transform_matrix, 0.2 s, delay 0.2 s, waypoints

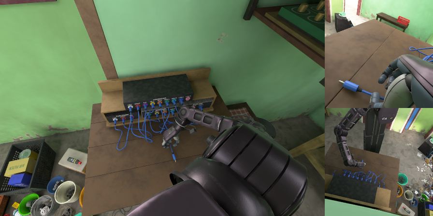R 285 -263 31, -34 16 -93, 43 90 0, 10, tips 14 23 90, 14 55 92, 5 36 63, -9 34 56, -18 33 50. Base. Head -41 54. Camera 105 -51 744, 45 -38 -81, -65 -76 0
matrix: -0.838 0.427 -0.340 0.285 0.395 0.904 0.162 -0.263 0.376 0.002 -0.926 0.031; gripper: 0.010; thumb: 0.014 0.023 0.090; index: 0.014 0.055 0.092; middle: 0.005 0.036 0.063; ring: -0.009 0.034 0.056; little: -0.018 0.033 0.050
base: 0.000 0.000 0.000
head: -0.711 0.940

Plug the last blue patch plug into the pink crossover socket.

matrix: -0.833 0.438 -0.336 0.256 0.408 0.899 0.160 -0.251 0.372 -0.004 -0.928 0.021; thumb: 0.014 0.023 0.091; middle: 0.005 0.037 0.064; little: -0.018 0.033 0.049
base: 0.000 -0.001 0.000
head: -0.710 0.940
